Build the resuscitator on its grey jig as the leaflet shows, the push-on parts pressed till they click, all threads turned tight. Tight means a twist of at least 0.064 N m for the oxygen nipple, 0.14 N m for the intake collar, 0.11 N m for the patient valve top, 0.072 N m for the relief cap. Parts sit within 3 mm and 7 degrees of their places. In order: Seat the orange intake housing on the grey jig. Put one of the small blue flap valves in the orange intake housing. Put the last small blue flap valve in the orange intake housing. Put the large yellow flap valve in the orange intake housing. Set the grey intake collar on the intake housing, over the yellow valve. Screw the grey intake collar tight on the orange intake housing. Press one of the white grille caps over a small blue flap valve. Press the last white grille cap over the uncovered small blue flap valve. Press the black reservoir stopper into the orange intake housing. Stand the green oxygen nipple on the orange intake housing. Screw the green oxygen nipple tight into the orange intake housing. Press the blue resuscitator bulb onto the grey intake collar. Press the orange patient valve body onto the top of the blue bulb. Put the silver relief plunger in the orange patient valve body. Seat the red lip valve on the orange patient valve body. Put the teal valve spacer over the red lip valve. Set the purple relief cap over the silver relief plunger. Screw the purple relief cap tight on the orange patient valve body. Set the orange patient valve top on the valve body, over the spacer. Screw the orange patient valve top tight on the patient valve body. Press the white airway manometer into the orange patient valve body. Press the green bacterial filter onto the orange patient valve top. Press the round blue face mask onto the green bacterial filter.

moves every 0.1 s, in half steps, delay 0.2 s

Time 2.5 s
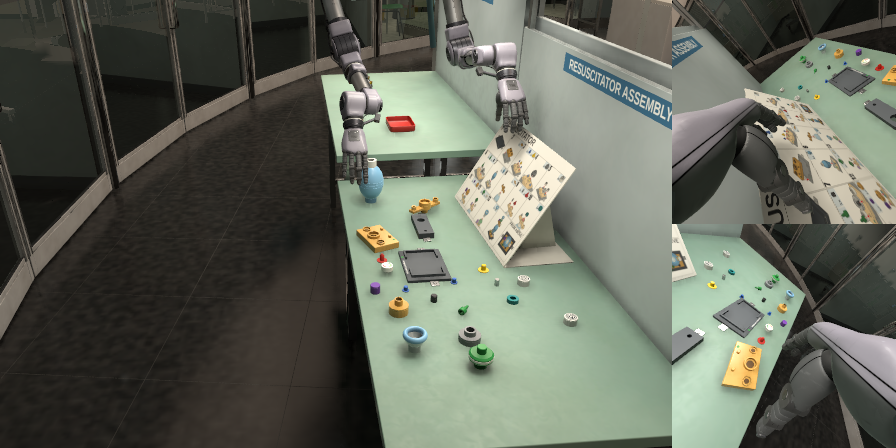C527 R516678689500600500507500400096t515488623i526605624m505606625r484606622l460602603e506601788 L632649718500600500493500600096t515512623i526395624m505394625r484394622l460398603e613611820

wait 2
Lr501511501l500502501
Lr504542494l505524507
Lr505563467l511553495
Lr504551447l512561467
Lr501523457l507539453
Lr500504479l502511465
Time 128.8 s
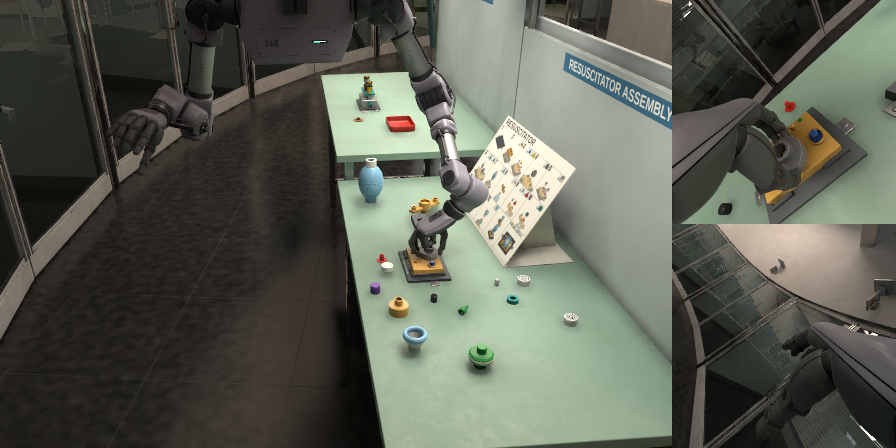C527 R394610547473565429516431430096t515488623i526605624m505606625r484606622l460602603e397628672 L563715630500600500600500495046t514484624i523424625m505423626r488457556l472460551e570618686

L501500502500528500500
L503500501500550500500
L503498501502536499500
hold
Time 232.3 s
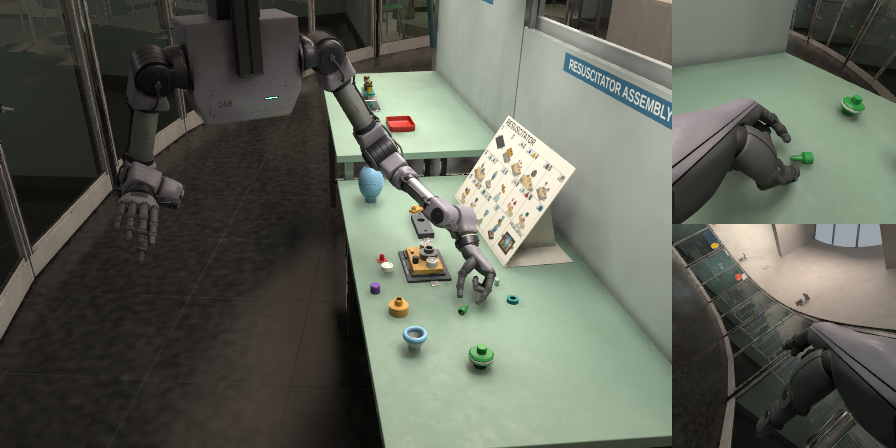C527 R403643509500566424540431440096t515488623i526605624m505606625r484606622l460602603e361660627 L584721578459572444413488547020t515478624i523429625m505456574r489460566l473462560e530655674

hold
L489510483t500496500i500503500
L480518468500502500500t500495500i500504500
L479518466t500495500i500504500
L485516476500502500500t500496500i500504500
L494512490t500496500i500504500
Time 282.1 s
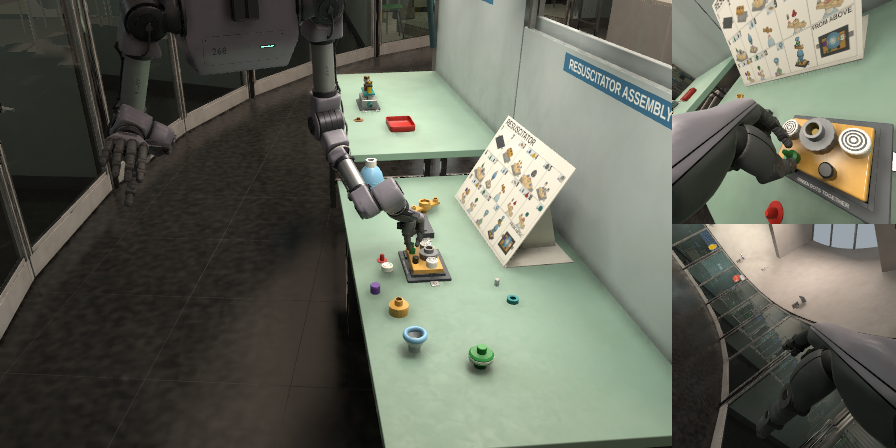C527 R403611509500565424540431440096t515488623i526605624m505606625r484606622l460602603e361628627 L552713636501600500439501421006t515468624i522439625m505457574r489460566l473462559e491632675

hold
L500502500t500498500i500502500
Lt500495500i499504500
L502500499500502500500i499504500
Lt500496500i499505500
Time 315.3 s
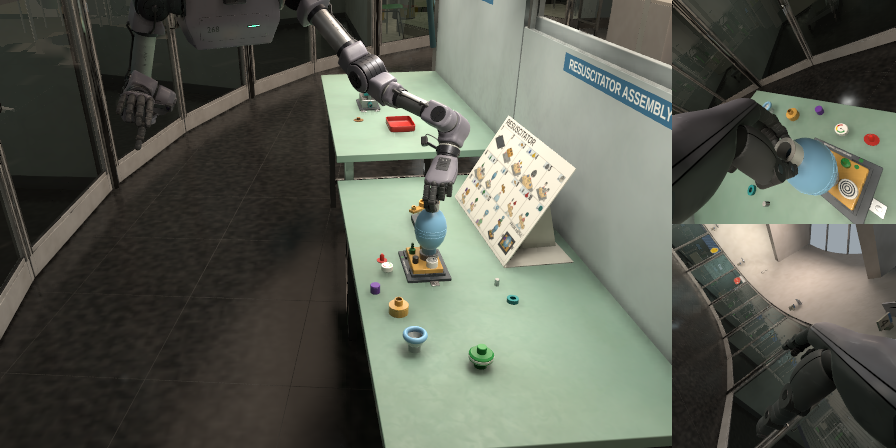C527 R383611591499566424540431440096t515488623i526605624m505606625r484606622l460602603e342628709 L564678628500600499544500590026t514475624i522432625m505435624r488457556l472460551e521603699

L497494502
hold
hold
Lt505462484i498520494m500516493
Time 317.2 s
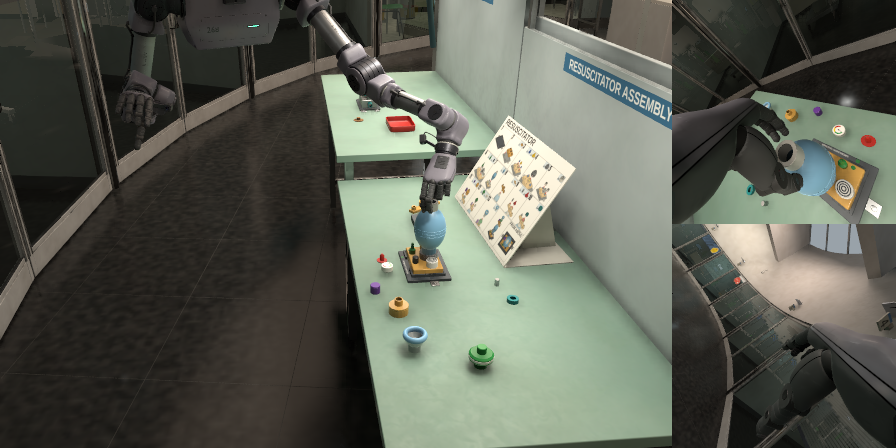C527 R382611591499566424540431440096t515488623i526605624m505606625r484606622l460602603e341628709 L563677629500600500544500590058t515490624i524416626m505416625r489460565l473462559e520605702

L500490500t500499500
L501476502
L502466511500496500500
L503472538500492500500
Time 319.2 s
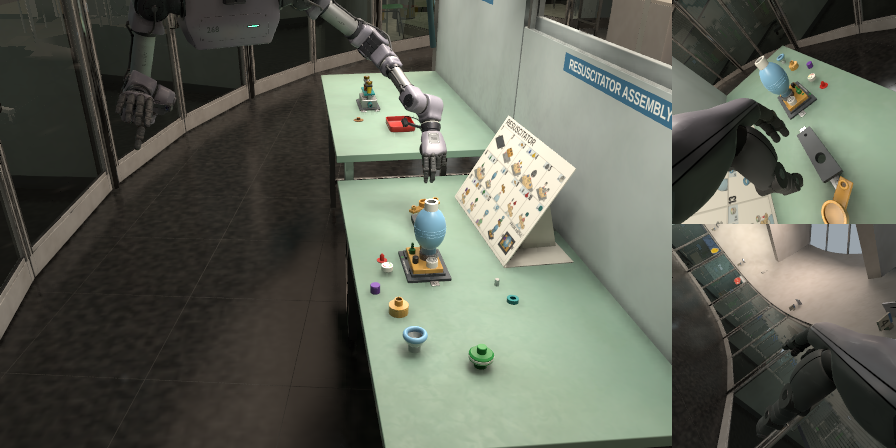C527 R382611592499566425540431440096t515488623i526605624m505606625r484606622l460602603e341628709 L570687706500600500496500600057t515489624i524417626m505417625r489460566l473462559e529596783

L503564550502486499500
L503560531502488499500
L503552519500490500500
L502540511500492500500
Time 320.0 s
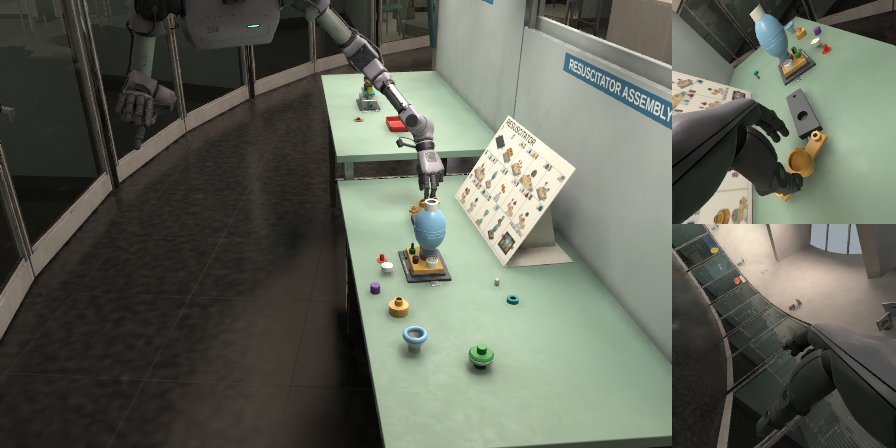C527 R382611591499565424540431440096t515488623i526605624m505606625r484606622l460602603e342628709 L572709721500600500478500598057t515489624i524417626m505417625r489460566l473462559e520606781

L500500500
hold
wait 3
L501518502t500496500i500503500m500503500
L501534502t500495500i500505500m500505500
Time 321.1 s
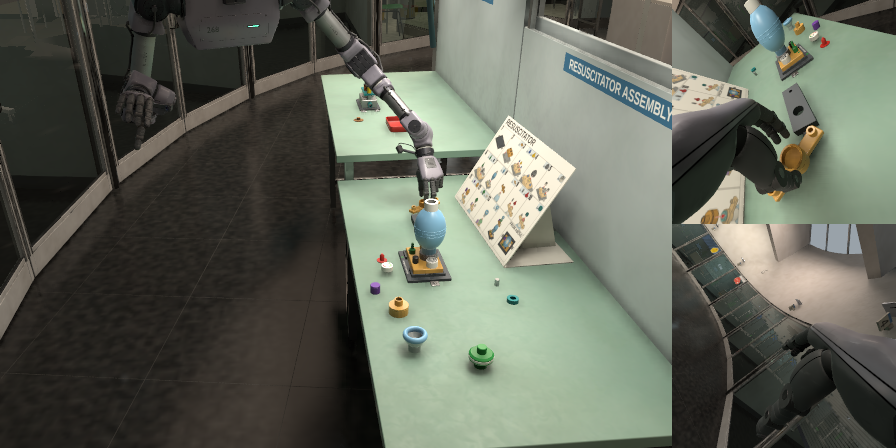C527 R382611591499565424540431440096t515488623i526605624m505606625r484606622l460602603e342628709 L572715721500600500478500598048t515485624i523421626m505421625r489460566l473462559e519611776

L500506500t500497500i499505500m500505500
Lt500496500i499505500m500505500
Li499506500m500505500
Lt500501500i499506500m500499500
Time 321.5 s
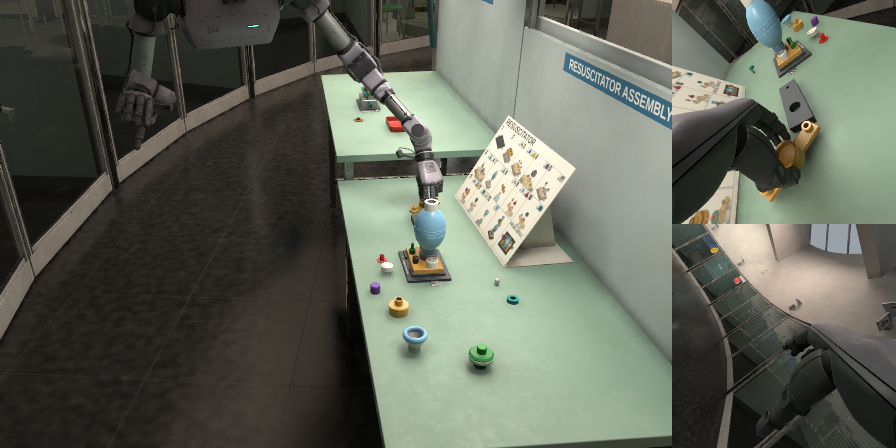C527 R382611591499565424540431440096t515488623i526605624m505606625r484606622l460602603e342628709 L572718721500600500478500598038t515481624i523427626m505427625r489460566l473462559e518612772

Lt501483497i499508498m500507498r500499499l500500499
L501498502t503464488i499516495m500516494r500500497l500500497
L501494502t505457483i498519493m500519492
L503476498500498500500t504466488i499516495m500516494r500500497
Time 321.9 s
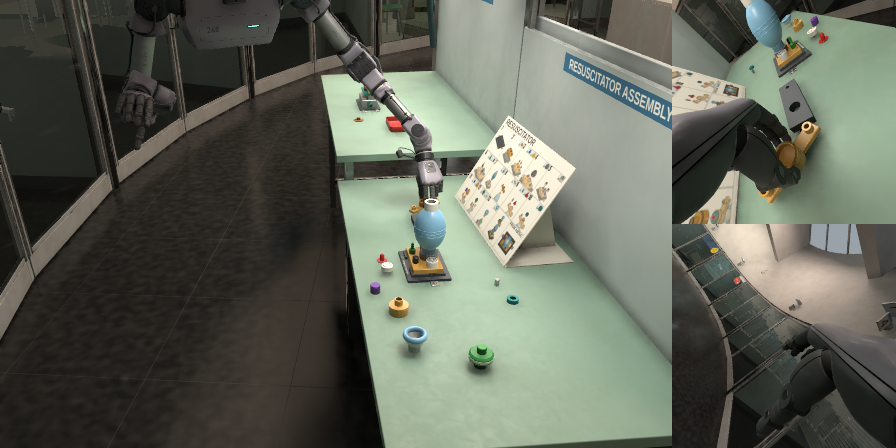C527 R382611591499566424540431440096t515488623i526605624m505606625r484606622l460602603e341628709 L572718721500600500478500598035t515481624i522431626m505430625r489460565l473462559e518612772

L505458492500494500500t504465487i498519494m500519493r500500497l500500498
L512448474500488500500t504464487i498520494l500500498
L520444449500482500500t505461485i498521493m500521492r500500497l500500498
L525440427499476498500t506457481i498523491m500523490l500499498
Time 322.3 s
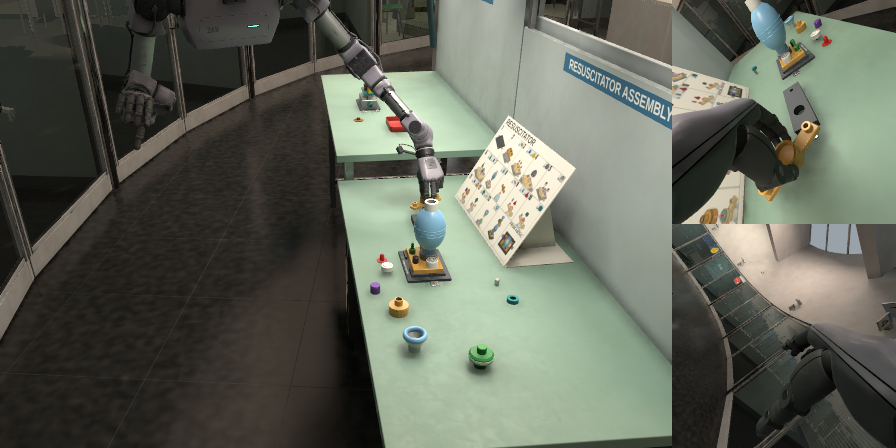C527 R382611591499566424540431440096t515488623i526605624m505606625r484606622l460602603e341628709 L572713721500600500476500597032t515477624i522431626m505430625r489460562l473462556e519610777

L523440417497472499500t507453477i498526490m500525488r500499497l500499498
L517444411498472501500m500525489l500499498
L514444406500472500500i498525491r500499498l500499498
L510444404499472498500r500499499
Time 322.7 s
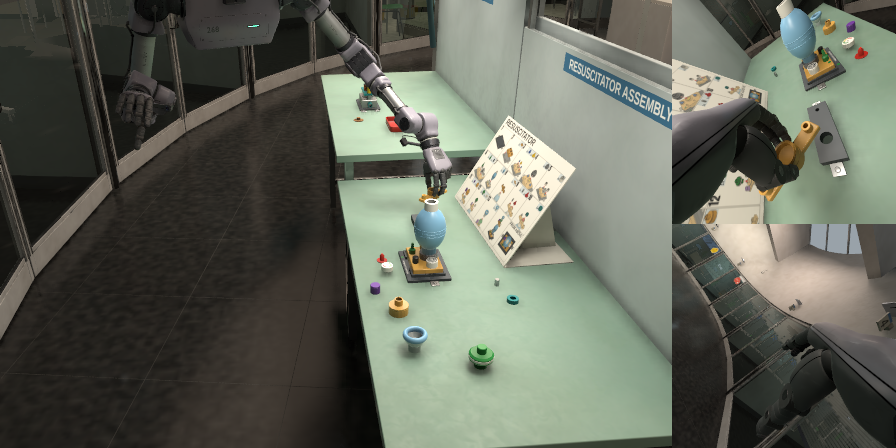C527 R382611591499566424540431440096t515488623i526605624m505606625r484606622l460602603e342628709 L577700706500600500460500592031t514477624i522432625m505430625r489460558l473461553e518610777

L504446405499472498500
L499446406500472500500
L495444403500472500500m500525488r500499499l500499499
L493446403502472499500
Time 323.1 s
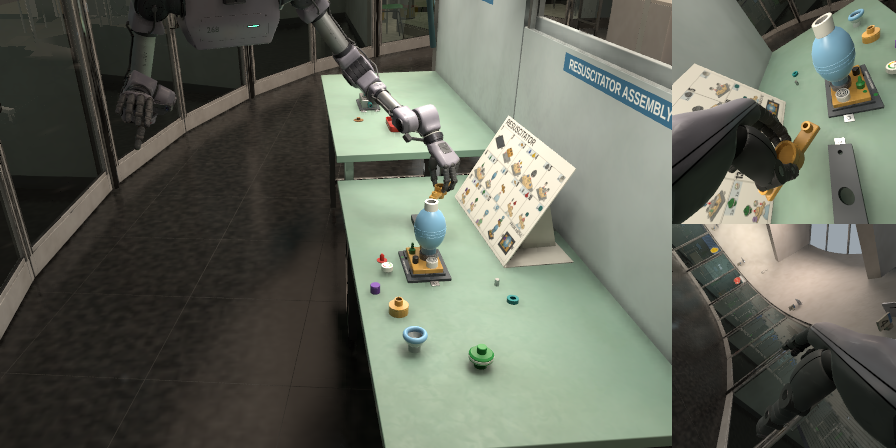C527 R382611592499565424540431440096t515488623i526605624m505606625r484606622l460602603e342628709 L579688686500600500442500582031t515477624i522432625m505430625r488458557l472460552e516617766

L488448403502472499500
L482450405500472500500
L479450407500472500500
L473452406500474500500
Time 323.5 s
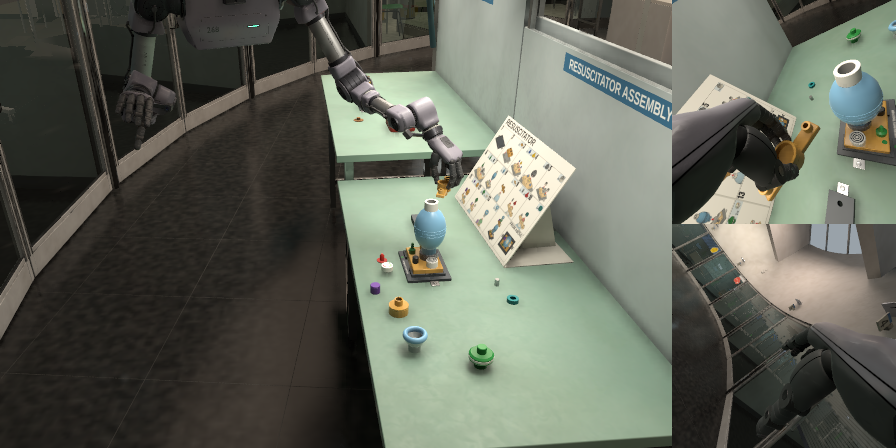C527 R382611591499565424540431440096t515488623i526605624m505606625r484606622l460602603e342628709 L577676664500600500426500567031t515477624i522432625m505430625r488457556l472459551e510624746

L471456409499474498500
L468464421502476499500
L468472431502480499500
L467484440500484500500
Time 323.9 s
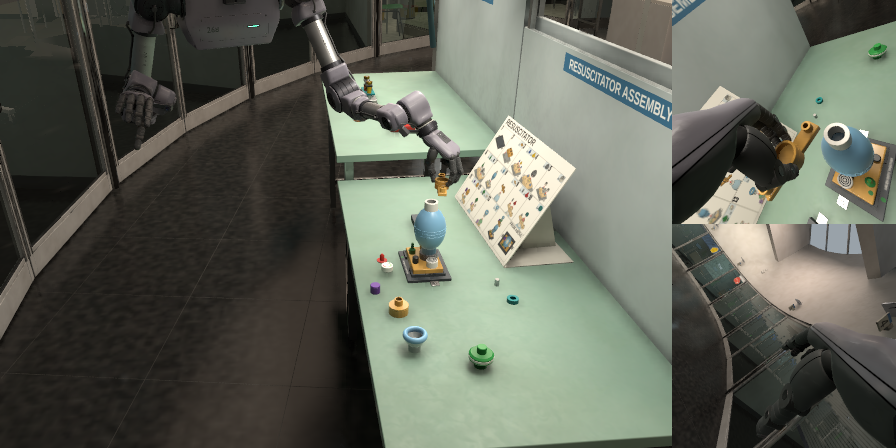C527 R382611591499565424540431440096t515488623i526605624m505606625r484606622l460602603e342628709 L572665643500600499413500550031t515477624i522432625m505430625r488457556l472459551e503625722

L472496456500486500500
L482508476500490500500
L491516489
L496512498500498500500
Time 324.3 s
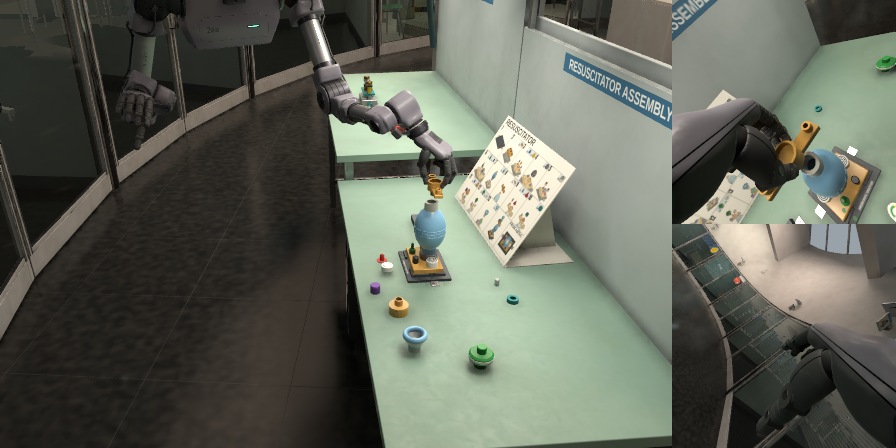C527 R382611591499565424540431440096t515488623i526605624m505606625r484606622l460602603e342628709 L565662630500600500407500538031t515477624i522432625m505430625r488457556l472459551e496622707

L500504500
hold
hold
hold
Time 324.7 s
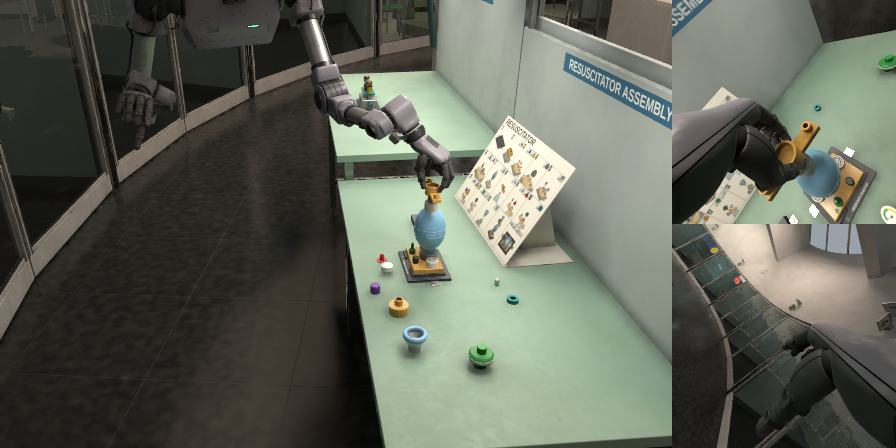C527 R382611591499566424540431440096t515488623i526605624m505606625r484606622l460602603e342628709 L563664629500600500406500535031t515477624i522432625m505430625r488457556l472459551e495621705

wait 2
L498504501502498499500
L497508499503498498500
L497510499
L499508498502500499500
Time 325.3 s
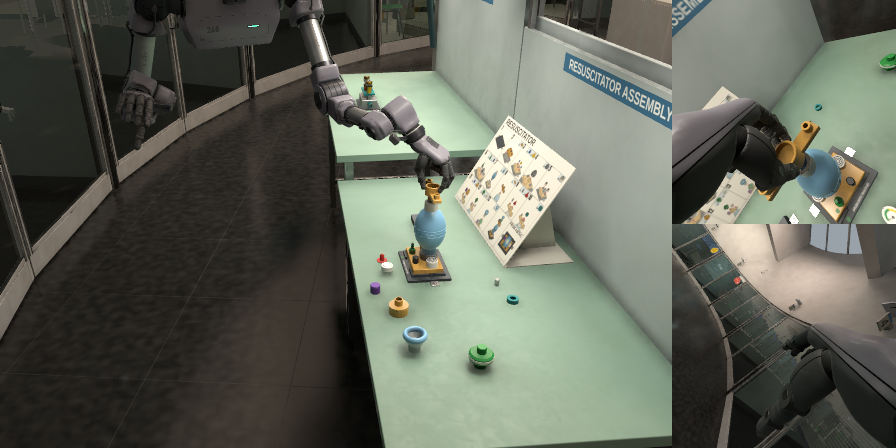C527 R382611591499566424540431440096t515488623i526605624m505606625r484606622l460602603e341628709 L563664629500600501406500534031t515477624i522432625m505430625r488457556l472459551e494621705

L500508500
L500506500
hold
hold
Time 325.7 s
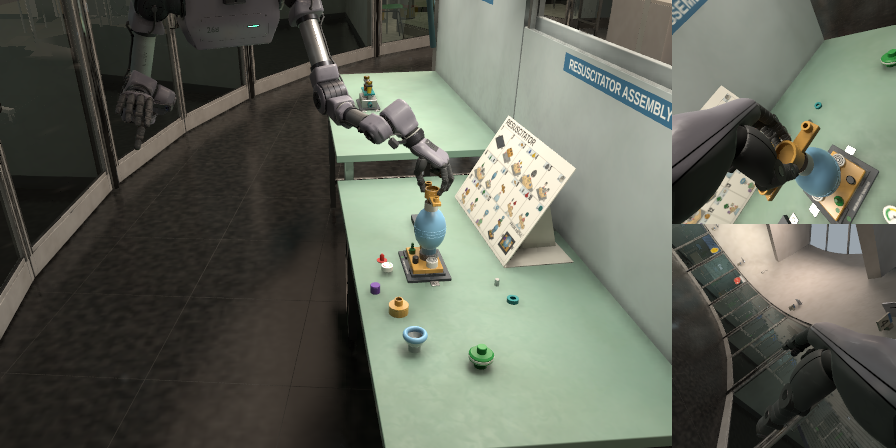C527 R382611591499566424540431440096t515488623i526605624m505606625r484606622l460602603e341628709 L563666629501600502406500534031t515477624i522432625m505430625r488457556l472459551e494621704

hold
L500506500
L500512500
L500514500
L500512500
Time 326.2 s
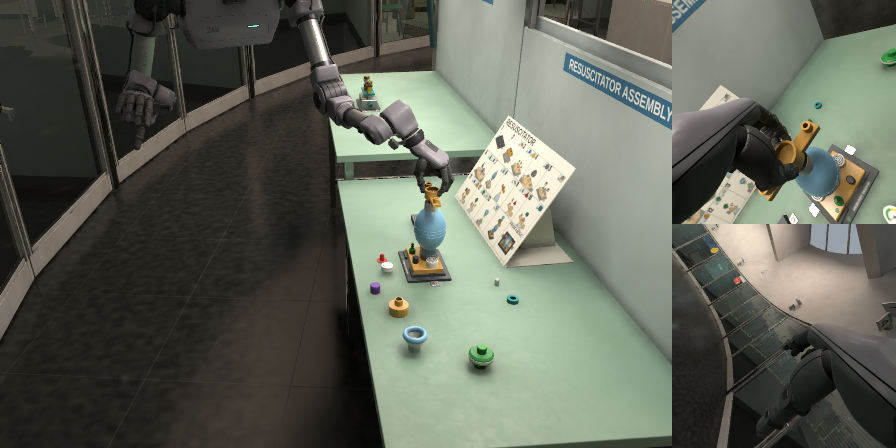C527 R382611591499566424540431440096t515488623i526605624m505606625r484606622l460602603e341628709 L563667629501600502406500534031t515477624i522432625m505430625r488457556l472459551e494621704

L500512500
L498514501
L498520501
L498524504t508453477
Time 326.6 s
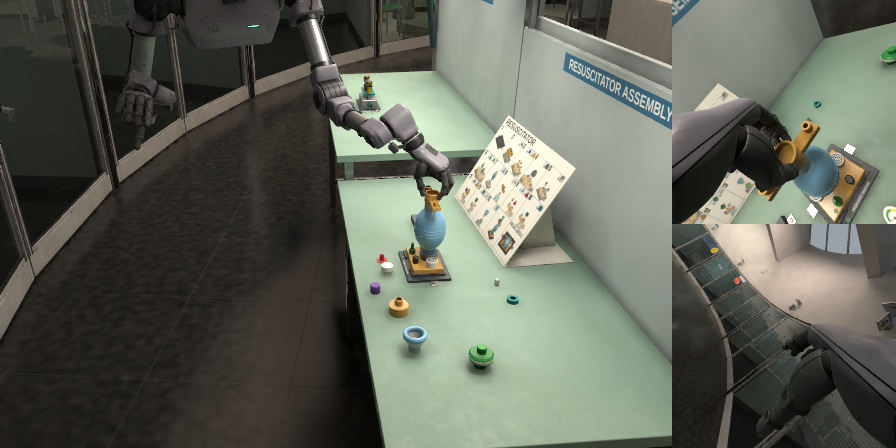C527 R382611591499565424540431440096t515488623i526605624m505606625r484606622l460602603e341628709 L563669629501600502406501534031t514477624i522432625m505430625r488457556l472459551e494621704

L496530505t506452478m500523490
L496534505
L494534506
hold
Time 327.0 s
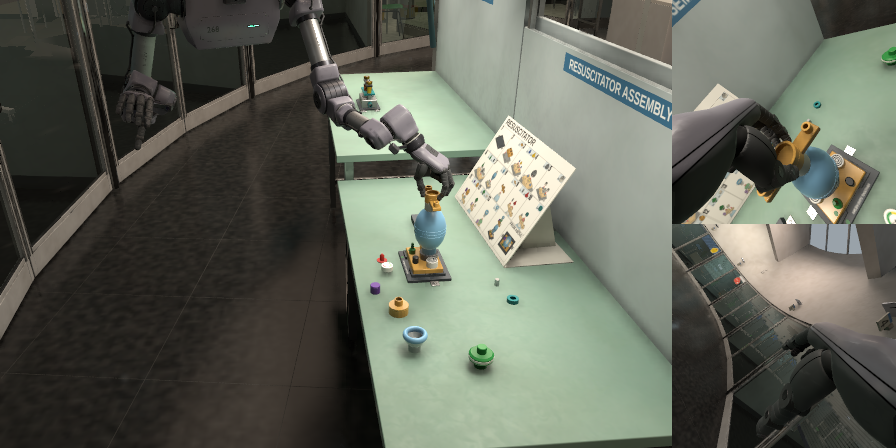C527 R383611591499565424540431440096t515488623i526605624m505606625r484606622l460602603e342628709 L564670628502600501406501534031t514479624i522434625m505432624r488457556l472459551e494621704

hold
L494516506
L494502506
L496498505
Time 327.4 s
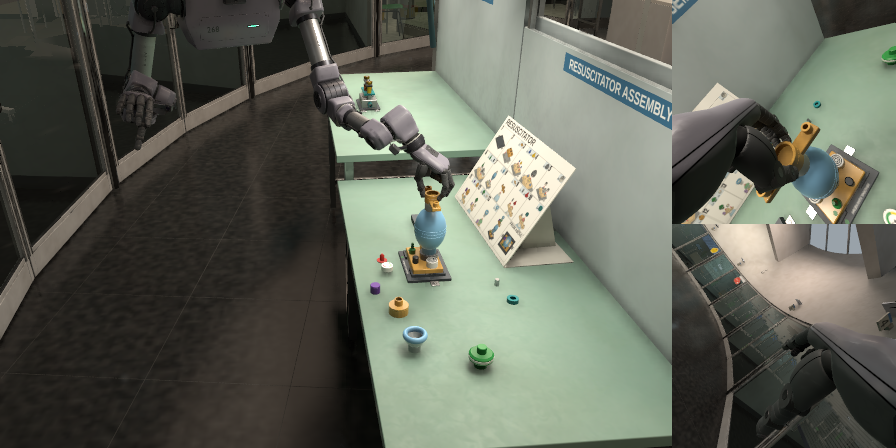C527 R383611591499566424540431440096t515488623i526605624m505606625r484606622l460602603e342628709 L564670628501600502406500534031t513479624i522434625m505432624r488457556l472459551e494621704

L499496503
hold
hold
Lt505463486i498519493m500519492
L500496500500500500500t501487497i499507498m500507498
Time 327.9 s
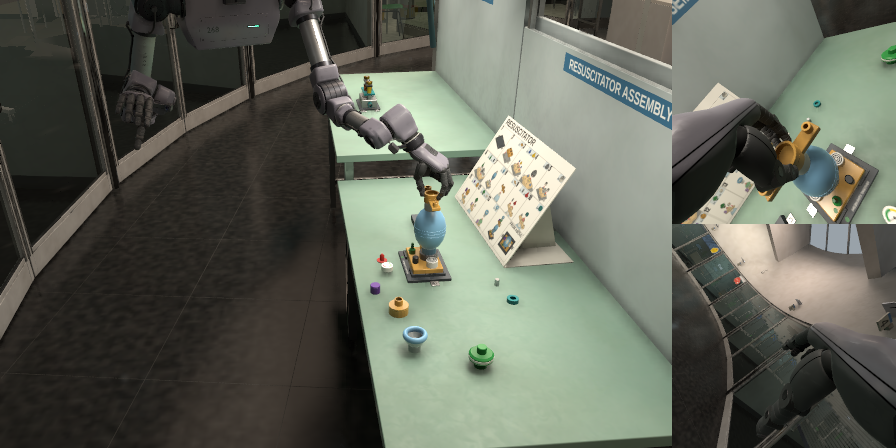C527 R382611591499565424540431440096t515488623i526605624m505606625r484606622l460602603e341628709 L563669629501600502406500534031t514478624i522433625m505431625r488457556l472459551e494621704

Lt500501500i500499500m500500501
Lm500499500
hold
Lt500500499i500500499m500500499
Lt500502499i500498499m500498499
Lt500506500i501494500m500494500r500501503l500501502
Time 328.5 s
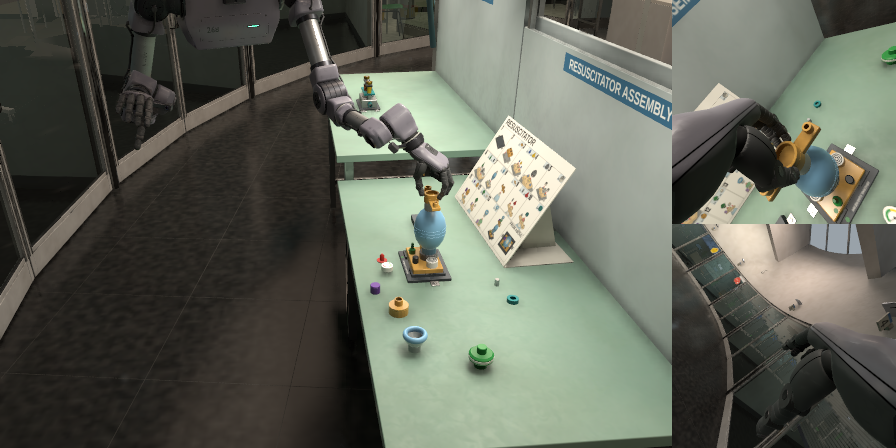C527 R382611591499565424540431440096t515488623i526605624m505606625r484606622l460602603e341628709 L563669629501600502406500534036t514481624i523430626m505429626r488457556l472459551e494621704

Lt501507500i501490500m500490499r500502506l501502505
Lt501504501i501493501m500493500r500503507l501503506
Li500497500m500497500r500501506l500502506
Lt500499500m500501500r500500504
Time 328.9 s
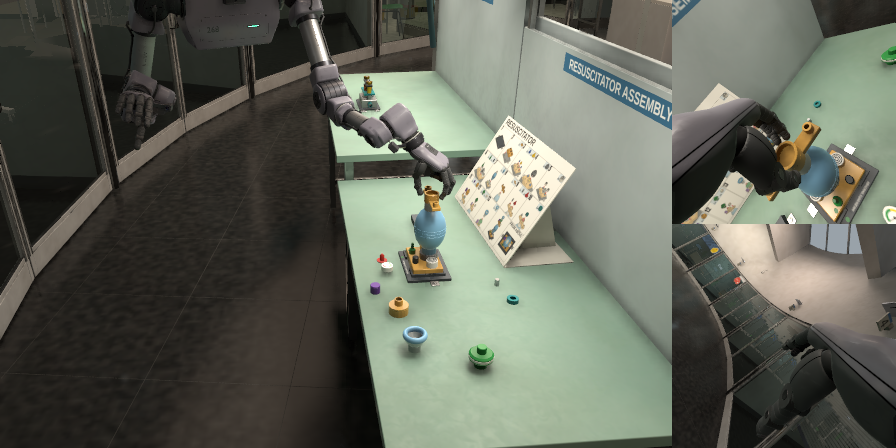C527 R382611591499566424540431440096t515488623i526605624m505606625r484606622l460602603e341628709 L563669629501600502406500534049t515486624i523422625m505421625r488459560l473461554e494621704

Lr500500503
L498498501t500499500r500500502l500500501
L498490501l500500501
L501476502500502500500
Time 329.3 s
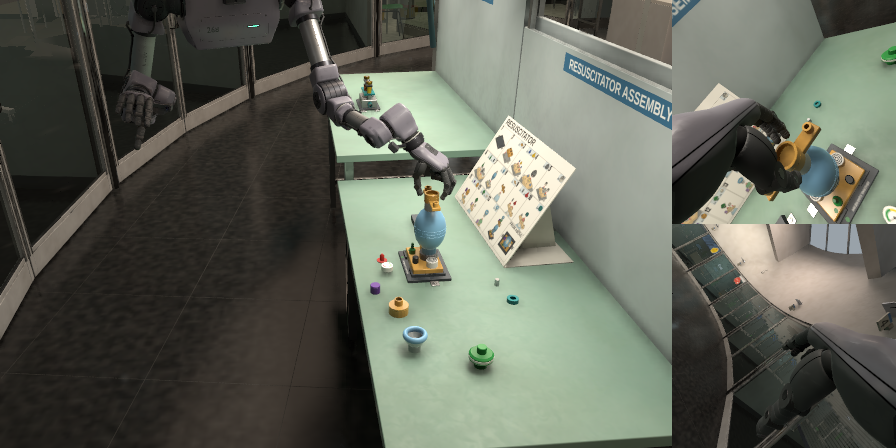C527 R382611591499566424540431440096t515488623i526605624m505606625r484606622l460602603e341628709 L563669629501600502406500534050t515486624i523421625m505421625r489460565l473462559e494621704

L504466507500506500500
L509474530500514500500
L517490556500522500500
L523510578500530500500
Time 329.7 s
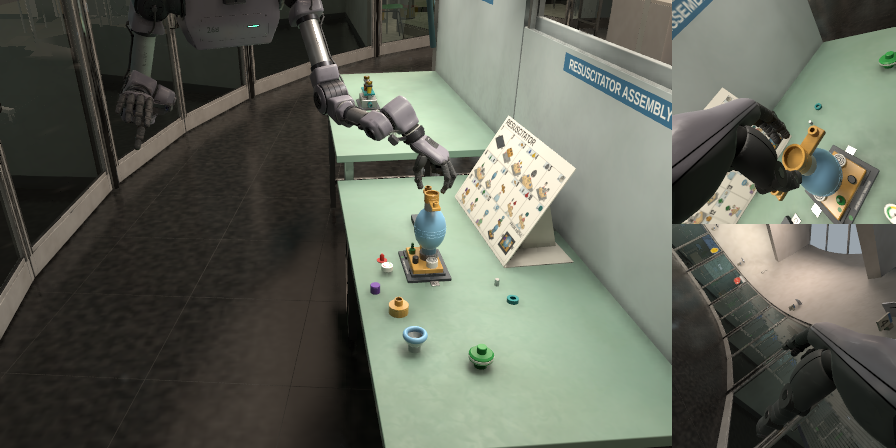C527 R382611591499565424540431440096t515488623i526605624m505606625r484606622l460602603e341628709 L564663630501600502407501537050t515486624i523421625m505421625r489460566l473462559e494622705

L528524584498534501500
L527534583499534503500
L527542583501534502500
L524550579498534501500
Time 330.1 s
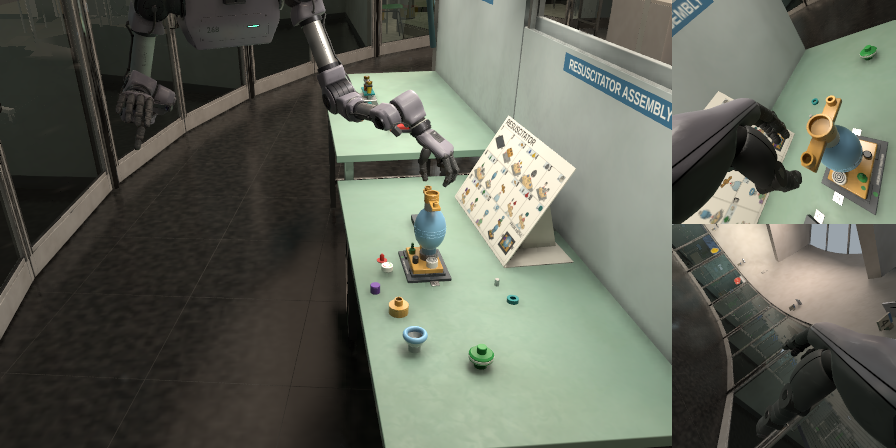C527 R382611591500566425540431440096t515488623i526605624m505606625r484606622l460602603e341628709 L569667647501600501418501558050t515486624i523421625m505421625r489460566l473462559e500626724

L522560576498534501500
L521568567498534501500
L517574553498534501500
L514580544500532500500
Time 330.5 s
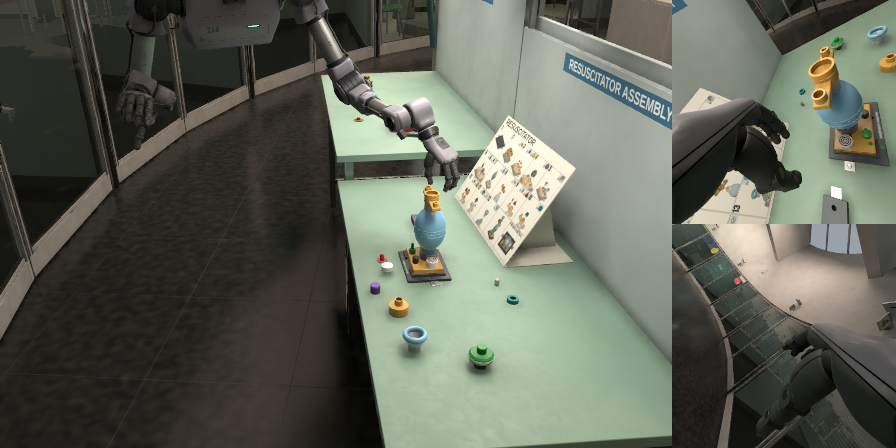C527 R382611592500566425540431440096t515488623i526605624m505606625r484606622l460602603e341628709 L574678664501600501436500577050t515486624i523421625m505421625r489460566l473462559e509624746

L512578533500530500500
L506570520498526501500
L504558510498522501500
L500550504500518500500
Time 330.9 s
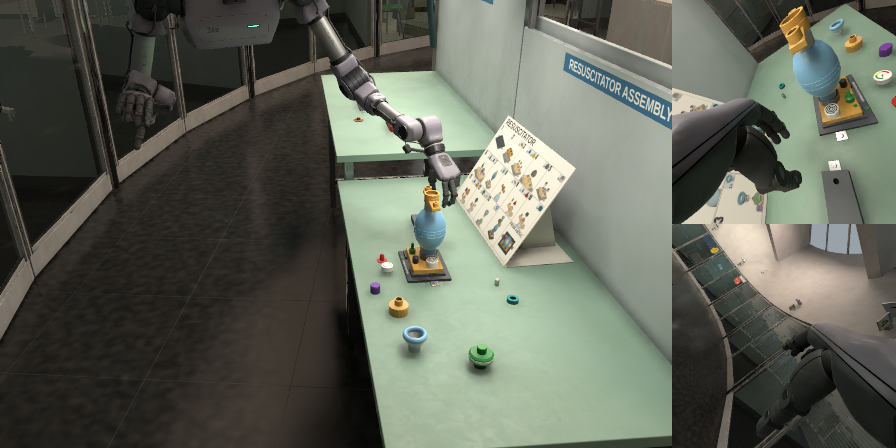C527 R382611591499566424540431440096t515488623i526605624m505606625r484606622l460602603e341628709 L577695673501600500456500590050t515486624i523421625m505421625r489460566l473462559e513622751

L500538500500514500500
L500522500
hold
hold
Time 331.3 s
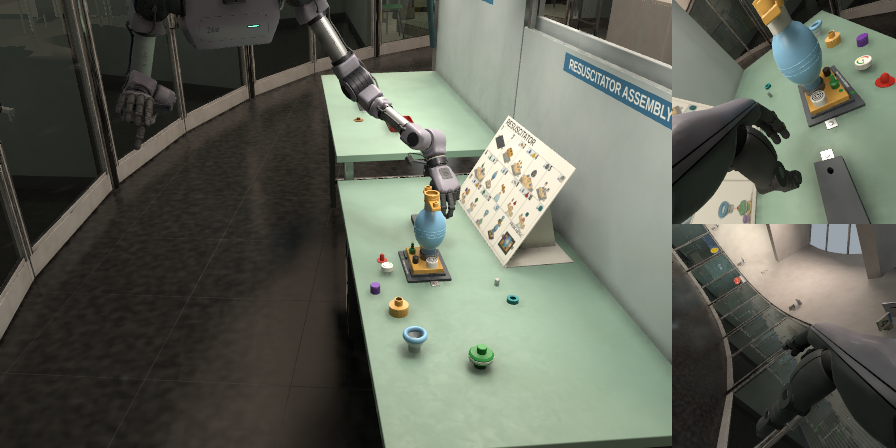C527 R382611591499565424540431440096t515488623i526605624m505606625r484606622l460602603e342628709 L577705674500600499468501595050t515486624i523421625m505421625r489460566l473462559e515621744

L498500501
B501500500
L500500500 B506501500
B516503500
B527505500
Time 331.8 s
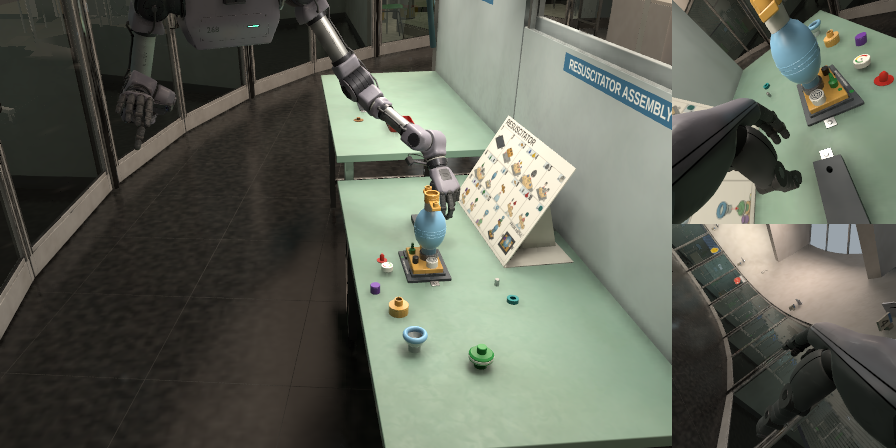C527 R382611591499566425540431440096t515488623i526605624m505606625r484606622l460602603e342628709 L577706674500600499468501595050t515486624i523421625m505421625r489460566l473462559e515621744

B538507501
B546509501
B555511501
B561512501
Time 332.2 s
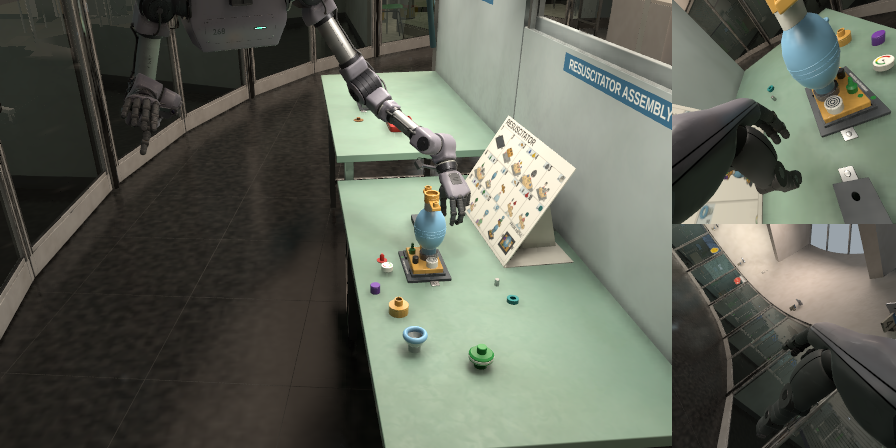C527 R390611580499566424540431440096t515488623i526605624m505606625r484606622l460602603e348628700 L584706663500600499467501595050t515486624i523421625m505421625r489460566l473462559e521621735

B562512501
B563512500
B562512500
B560512501
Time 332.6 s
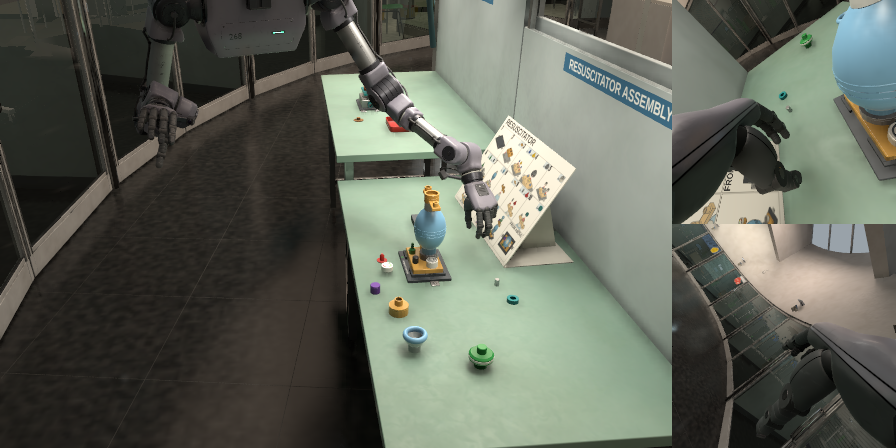C527 R406611557500565424540431440096t515488623i526605624m505606625r484606622l460602603e363628678 L601705640500600499467501594050t515486624i523421625m505421625r489460566l473462559e536621713

B555511501
B547509501
B540508501
B531506500
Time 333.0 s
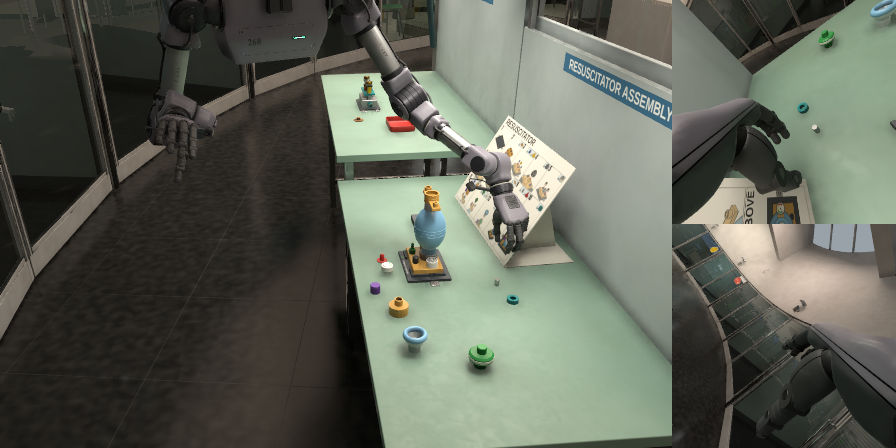C527 R422611536500565424540431440096t515488623i526605624m505606625r484606622l460602603e378628656 L616705619500600499467501594050t515486624i523421625m505421625r489460566l473462559e552621691

B520504500
B508502500
hold
hold
